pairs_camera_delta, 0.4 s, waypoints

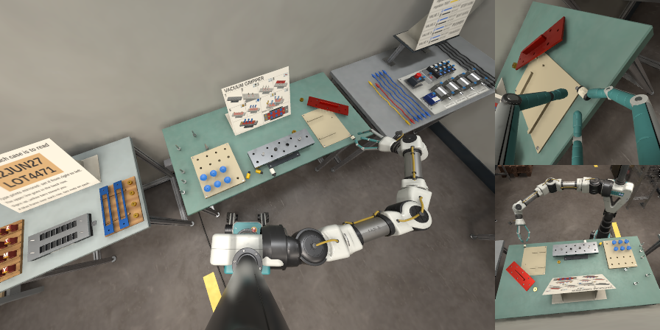R 697 -170 1027, -29 -38 88, 32 83 46, 36, tips 0 -25 200, 21 12 200, -21 12 199. Base. Camera 958, -1 -36 -93

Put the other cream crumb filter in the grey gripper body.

position x=+8 y=+9 z=+8 rotation rx=-0.5 ry=-0.9 rz=+1.9 thumb thumb_x=+0 thumb_y=+0 thumb_z=+0 index index_x=+0 index_y=+0 index_z=+0 middle middle_x=+0 middle_y=+0 middle_z=+0 | base forward=+0 left=+0 turn_left=+0.0
